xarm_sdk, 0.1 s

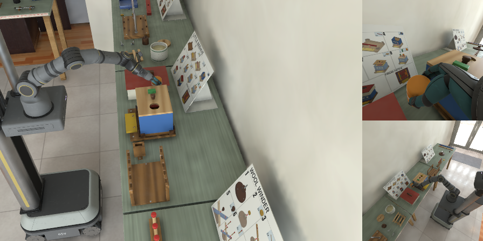R 673 119 158, 56 29 -77, 45 -89 0, 50, tips 13 7 105, 18 70 105, 3 70 105. Base. Camera 544 -1462 1350, 12 72 -69, 99 -17 0
arm.set_servo_cartesian([673.5, 118.6, 157.5, -179.7, -39.4, 26.9])
arm.set_gripper_position(528)
arm.move_thumb(12.6, 7.5, 104.7)
arm.move_index(17.6, 69.9, 105.1)
arm.move_middle(3.0, 70.4, 105.1)
base.move(0.0, 0.0, 0.0)

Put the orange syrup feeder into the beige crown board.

arm.set_servo_cartesian([671.8, 113.7, 224.6, -179.8, -39.4, 22.9])
arm.set_gripper_position(370)
arm.move_thumb(13.6, 21.2, 103.5)
arm.move_index(17.4, 61.1, 104.2)
arm.move_middle(3.2, 65.1, 104.3)
base.move(-0.2, 0.2, 0.0)
